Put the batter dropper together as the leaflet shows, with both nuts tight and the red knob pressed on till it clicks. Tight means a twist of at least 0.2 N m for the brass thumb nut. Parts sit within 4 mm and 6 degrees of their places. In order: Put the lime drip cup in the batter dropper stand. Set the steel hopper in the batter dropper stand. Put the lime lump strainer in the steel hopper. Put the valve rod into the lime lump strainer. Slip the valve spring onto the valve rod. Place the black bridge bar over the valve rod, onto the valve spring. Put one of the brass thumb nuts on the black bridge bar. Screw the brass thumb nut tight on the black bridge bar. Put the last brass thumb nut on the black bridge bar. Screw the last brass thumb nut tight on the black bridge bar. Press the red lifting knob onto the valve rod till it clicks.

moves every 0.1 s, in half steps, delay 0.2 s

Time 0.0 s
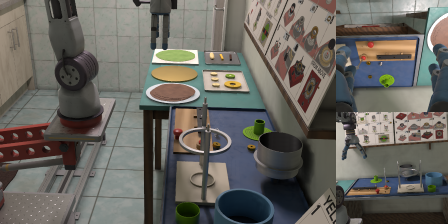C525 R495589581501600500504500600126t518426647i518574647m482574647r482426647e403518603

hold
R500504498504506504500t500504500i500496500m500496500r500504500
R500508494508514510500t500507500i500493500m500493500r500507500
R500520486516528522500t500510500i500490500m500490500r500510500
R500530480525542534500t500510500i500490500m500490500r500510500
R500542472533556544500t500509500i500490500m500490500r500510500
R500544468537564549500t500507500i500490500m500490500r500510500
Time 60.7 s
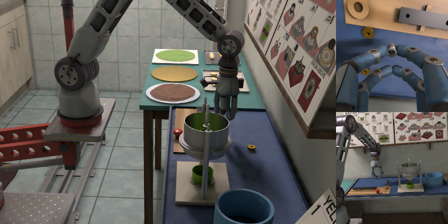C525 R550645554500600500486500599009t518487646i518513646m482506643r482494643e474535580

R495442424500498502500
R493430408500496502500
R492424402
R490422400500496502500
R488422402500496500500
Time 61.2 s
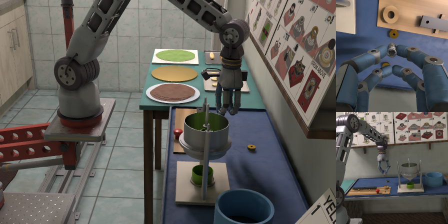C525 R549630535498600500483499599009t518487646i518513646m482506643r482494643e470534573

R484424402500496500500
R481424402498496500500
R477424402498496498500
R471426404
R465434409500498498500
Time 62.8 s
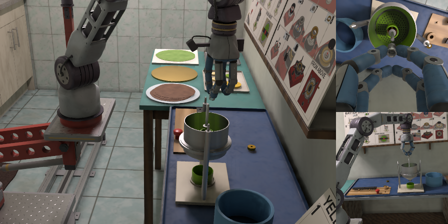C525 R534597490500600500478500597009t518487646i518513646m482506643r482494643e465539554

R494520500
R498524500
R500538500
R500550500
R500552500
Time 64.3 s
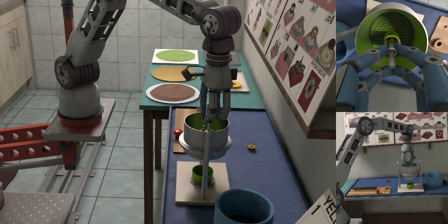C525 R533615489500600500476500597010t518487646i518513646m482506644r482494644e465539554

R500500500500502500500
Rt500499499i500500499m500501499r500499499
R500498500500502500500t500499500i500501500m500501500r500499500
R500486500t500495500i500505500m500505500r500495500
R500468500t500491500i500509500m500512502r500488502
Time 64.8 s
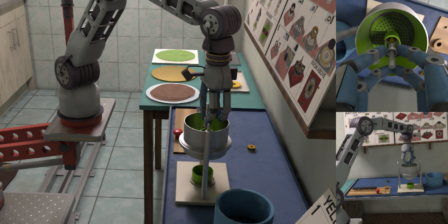C525 R533615489500600500477500597014t518485646i518515646m482508643r482492643e465539554

R500442500t500489500i500511500m500516502r500484502
R500424504500502500500t500489500i500512500m500517502r500483502
R502424530500516502500i500508500
R505438560498534502500m500507501r500493501
R505468592498550502500
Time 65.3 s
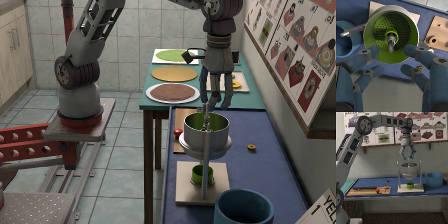C525 R533601492500600500482500598042t518471646i518529646m482526646r482474646e464537556

R504500612498560504500
R506530618498562504500m500501500r500499500
R504544614498562502500
R504558608498560502500
R504568604500558502500
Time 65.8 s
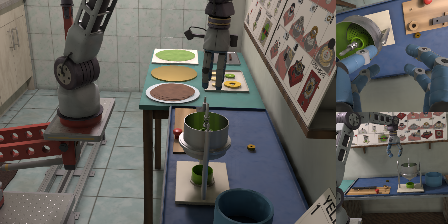C525 R534602519497600498532503595044t518470646i518530646m482529646r482471646e458528572

R504576598500558500500
R501576596500556498500
R501580596500556498500
R499580594500556498500
R499580592500554498500
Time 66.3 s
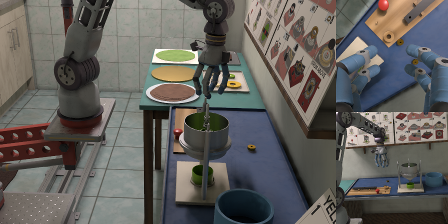C525 R535624548497600499578503562044t518470646i518530646m482530646r482470646e457526582

R497580592500554498500
R495582592500556498500
R493580592500554496500
R493574584500550496500
R493564574500544496500
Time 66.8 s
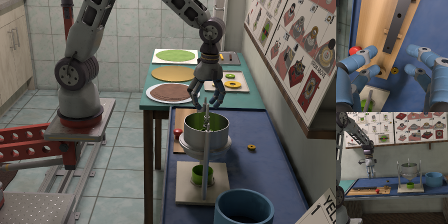C525 R534645572499600500598501518044t518470646i518530646m482530646r482470646e461526588

R495546554500532496500
R497526534500520498500
R498512514502510500500
hold
hold
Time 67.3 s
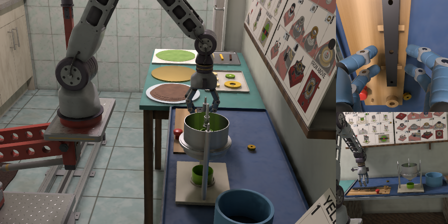C525 R533654582500600500600500496044t518470646i518530646m482530646r482470646e464528592

hold
R500508500t500501500i500499500m500499500r500501500
R498518500t500504500i500496500m500496500r500504500
R498526500i500495499m500495499r500505499
R498528498t500501500i500499500m500499500r500501500
R500528498
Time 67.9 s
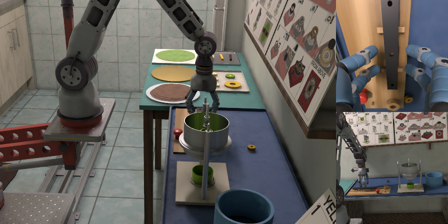C525 R533657582500600500600500496038t518473646i518527646m482527646r482473646e466529592

R498522498t500504499i500494499m500494499r500506499
R498512500t500501500i500500501m500500501r500500501
R500504500t500502500i500497500m500497500r500503500
Rt500499501i500502501m500502501r500498501
hold
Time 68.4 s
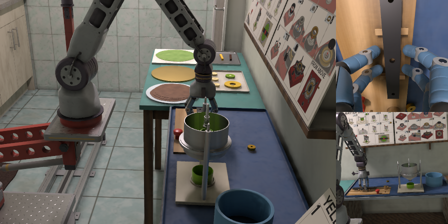C525 R533661582500600500600500496034t518475646i518525646m482524646r482475646e469530591

Rt500501500i500499500m500499500r500501500
Rt500505500i500495500m500495500r500505500
hold
Rt500505500i500495500m500495500r500505500
Rt500505500i500495500m500495500r500505500
Rt500503499i500496499m500496499r500504499
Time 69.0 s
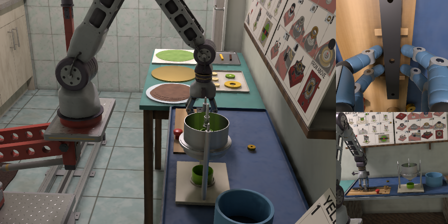C525 R533661582500600500600500496026t518479647i518521647m482521647r482479647e469530591

Rt500508497i500487495m500487495r500513495
Rt500515493i500478490m500478490r500522490
Rt500517493i500475489m500475489r500525489
Ri500476490
R500496500
R500484500i500477490
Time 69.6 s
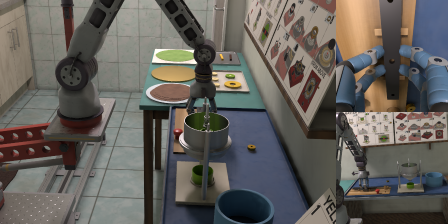C525 R533661582500600500600500496020t518482646i518518646m482518646r482482646e469530591

R500470498
R498448488
R494434476
R491436466
R491454462
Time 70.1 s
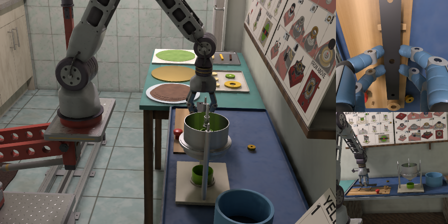C525 R532651579500600500600500496020t518482646i518518646m482518646r482482646e462527591

R494476474
hold
R500500500
hold
R500498498
R498490488500500502500
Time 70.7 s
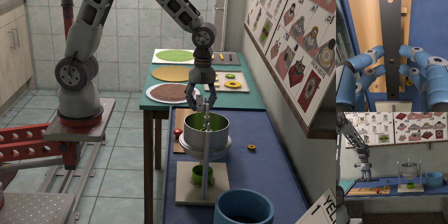C525 R531645574500600500600500496020t518482646i518518646m482518646r482482646e458525590

R494478472
R487460446498502502500
R479444422
R475432408
R473426402500502502500
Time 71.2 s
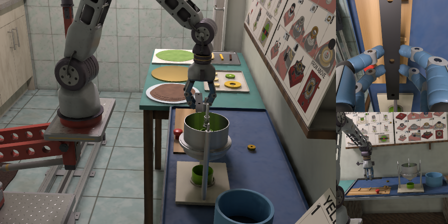C525 R528635561499600500600501496020t518482646i518518646m482518646r482482646e454524588

R470424400
R470426400
R472426400498500500500
R476426400
R482428398498500500500
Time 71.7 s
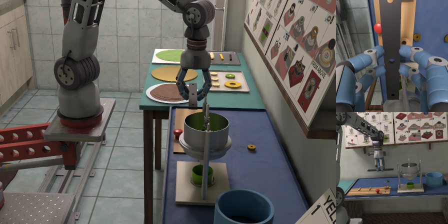C525 R521618538499600500600501495020t518482646i518518646m482518646r482482646e446522583

R490432394
R504446394500498498500
R514460400
R517478424500498498500
R515490452
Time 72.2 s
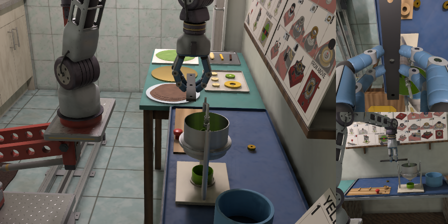C525 R520602511500600500600500496020t518482646i518518646m482518646r482482646e449525572

R508496478500498500500
hold
hold
hold
R508502484
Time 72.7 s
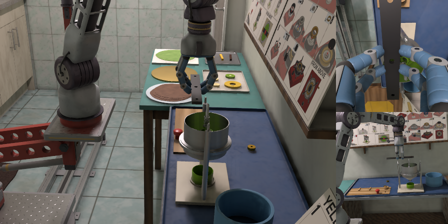C525 R521600504500600500600500497020t518482646i518518646m482518646r482482646e452528567

R517504466
R527506442
R533506429500502500500
R529510438
R517510460
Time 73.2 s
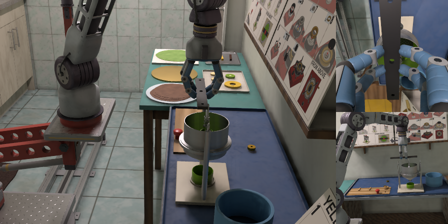C525 R526601494500600500600500497020t518482646i518518646m482518646r482482646e459534559

R508510482
R502514496500500500500
R500514502
R500518500
R498520500
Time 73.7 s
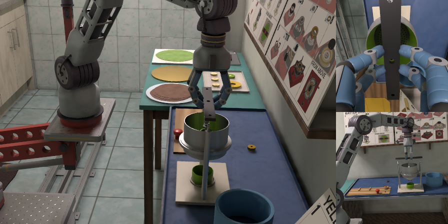C525 R529604488500600500600500496020t518482646i518518646m482518646r482482646e462537554

R498520500
R500518502
R500520500
R500522500
R500522500
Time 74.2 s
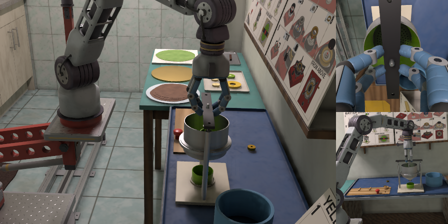C525 R528609488500600500600500496020t518482646i518518645m482518646r482482646e462537554

R500514500
hold
hold
R500502500500498500500t500508497i500488496m500487496r500513496
R500502500500496500500t500499500i500499500m500499500r500501500
R500502500500498500500i500501500m500501500r500499500
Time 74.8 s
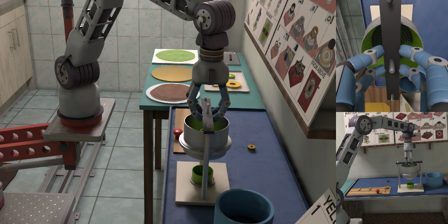C525 R528612488500600500600500497020t518482646i518518646m482518646r482482646e462538554

R500502500500502500500t500499500
Rm500501500
Rt500499500i500501500r500499500
Rt500495500i500505500m500505500r500495500
R500498500t500490500i500509500m500509500r500490500
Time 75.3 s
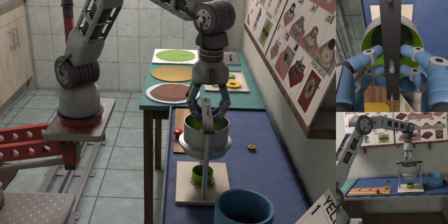C525 R528613488500600500600500497025t518479646i518521646m482521646r482479646e462538554

R500484500t500493500r500492500
R500466502
R502440506498494500500m500502500r500499500
R508424516496482502500
R529438546494456502500
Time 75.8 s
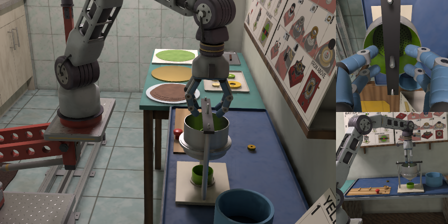C525 R529603489500600499600500500042t518471646i518529646m482529646r482471646e462537555

R553472571492434500500
R569508583494426500500
R573538581496426502500
R569566577498428502500
R555580575500432502500
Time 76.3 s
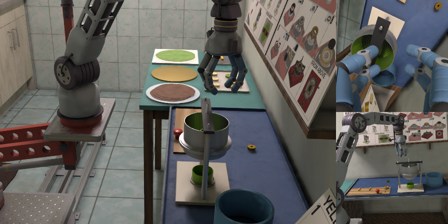C525 R544603507501600494583503556042t518471646i518529646m482529646r482471646e466535564

R535592571504434502500
R519598568506436502500
R505602564506438502500
R497606564506440504500
R493608562508442504500
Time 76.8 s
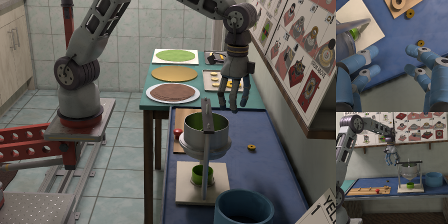C525 R551625524501600497543502590042t518471646i518529646m482529646r482471646e471536569

R493606558508444504500
R493598552508450504500
R493584546506456504500
R495562534504468502500
R496536522504480500500
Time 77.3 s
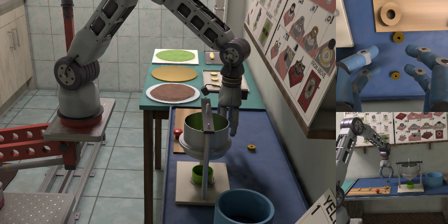C525 R549653540496600503493497600042t518471646i518529646m482529646r482471646e478540571

R498518508
R500506502
R500500500500500500500
hold
Rm500499500r500501500
R500506500t500503500i500496500m500496500r500503500
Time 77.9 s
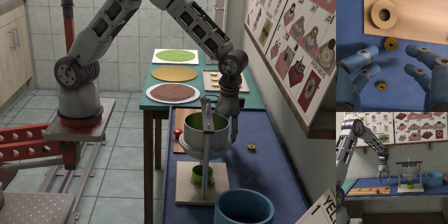C525 R548657542496600504487496599042t518471646i518529646m482529646r482471646e480541571

R500514498t500504499i500494499m500494499r500506499
R500524498502500498500t500500501i500500501m500500501r500501500
R498528500504500498500t500501501i500499501m500499501r500501501
R498528500504502498500t500504500i500493499m500493499r500507499
R500522500t500501500i500499500m500499500r500501500
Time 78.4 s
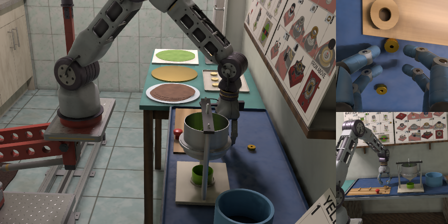C525 R548662541497600506487494599037t518474647i518527647m482526647r482474647e481543570

R500512500r500499500
Ri500503501
hold
hold
Rt500503500i500497500m500496500r500503500
Rt500505500i500495500m500495500r500504500
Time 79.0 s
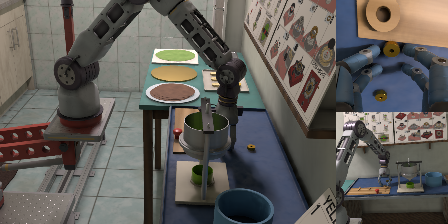C525 R548664541498600506488494599035t518474647i518525647m482525647r482475646e482544569

Rt500505500i500495500m500495500r500505500
Rt500505500i500495500m500495500r500504500
Rt500504500i500495500m500496500r500504500
Rt500503499i500495499m500495499r500504499
Rt500508497i500488496m500489496r500511496
Rt500512495i500481492m500483492r500517493
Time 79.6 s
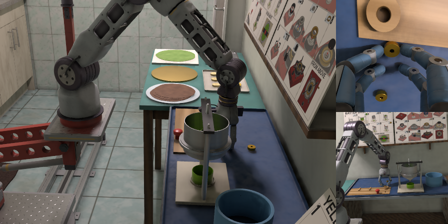C525 R548664541498600506488494599023t518481647i518520647m482518647r482481646e482544569

Rt500513495i500481492m500484493r500515494
Rt500514495i500480492r500511496
R500492500i500482493m500494498r500506498
R500480500t500512496i500483494m500495499r500505499
R500460498t500511496i500484494m500496499r500503499
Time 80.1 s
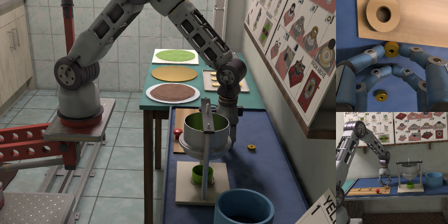C525 R548664541498600506488494599019t518482646i518518646m482505642r482493642e482544569

R498440494t500509497i500486496m500498500r500502500
R498430488502498498500t500508497i500489496m500501500r500499500
R498436482502498496500t500506498i500491497m500502501r500498501
R498456484500498496500t500505498i500492497m500504501r500496501
R498480490500500498500t500504499i500493498m500504502r500496502
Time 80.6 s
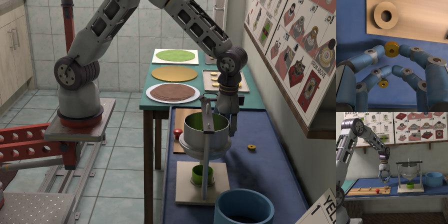C525 R548651540499600507487493599020t519482646i518518646m482506643r482492643e476539570

Rm500504501r500496501
Rt500506498i500492497m500501500r500499500
hold
R500492496m500498500r500502500
R498478490500500498500t500508498i500489497m500497499r500503499
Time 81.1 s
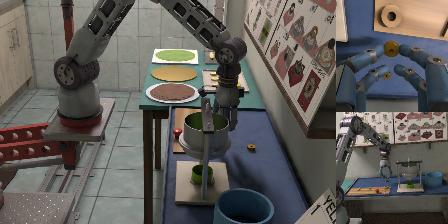C525 R548647538500600507487493599021t519482646i518518646m482510644r482488644e474538570

R496454478500498494500t500509497i500488496m500496498r500504498
R493428464500496492500t500508498m500497499r500503499
R489408454498496490500t500506498i500491497m500501500r500499500
R487394450496498488500t500505499i500492498m500503502r500497502
R487388448496498488500t500504499i500494499m500505502r500495502
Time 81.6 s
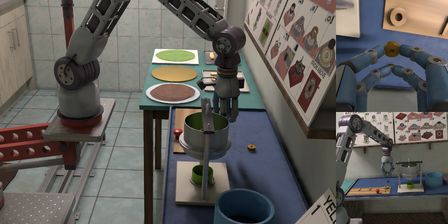C525 R547633531506600506484495599020t519482647i518518646m482507643r482491643e468534570

R487388448496496490500t500503499i500496499m500505502r500495502
R479398446498496490500i500496499m500505502r500495502
R467414440498496488500t500502499i500497499m500504501r500496501
R463442445500496488500
R467472460502498490500t500502499m500502500r500498500
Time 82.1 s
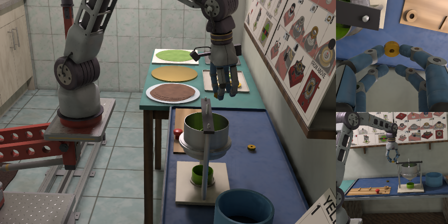C525 R541605517516599504481500598021t519481647i518519647m482514646r482485646e457529570

R480494476t500504498i500494498m500499499r500502499
R490500490500500498500t500506498i500491497m500495498r500505498
Rt500508497i500488496m500491497r500509497
Rt500511496i500484494m500489496r500510496
Ri500485494m500492497
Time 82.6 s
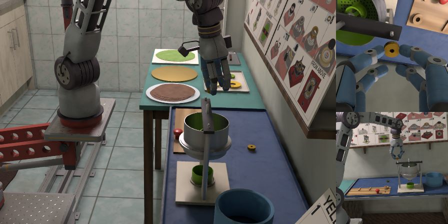C525 R537602511521598504480500598020t519482646i518518647m482509644r482489644e453527569

R496502500t500509497i500487495m500497499r500503499
R490506498t500507498i500489497m500501501r500499501
R484510496t500506498i500491497m500503501r500498501
R484512496i500492498m500504502r500497502
R490512498t500505499i500494498m500504502r500496502
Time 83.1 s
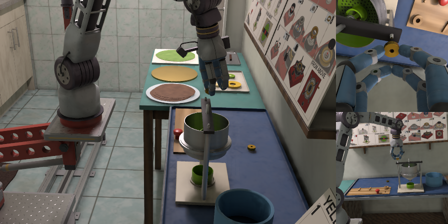C525 R535603510521598504480500598020t519482646i518518647m482507643r482491643e452527569

R496514500t500504499m500504502r500496502
R500514500t500503499i500495498m500504501r500496501
R500514500i500496499r500496501
R500510500t500502499m500503501
hold
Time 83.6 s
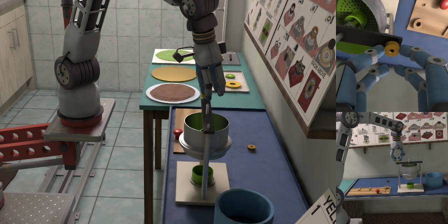C525 R533606510521598504480500598021t519482647i518519647m482512645r482486646e452527569

Rt500505499i501493498m500498499r500502499
Rt500506498i501490497m500495498r500505498
Rt500507498m500494498r500506498
R500502500500498500500t500503499i500495499m500499500r500501500
R500502500500496500500t500499500i500501500m500504501r500496501
hold
